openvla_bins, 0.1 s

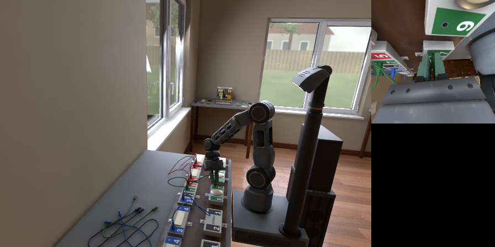R 154 302 1186, 5 97 -23, 99 -1 15, 11. Base. Camera 677, 4 -96 -29

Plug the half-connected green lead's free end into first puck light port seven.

128 130 128 128 128 128 1 128 128 128
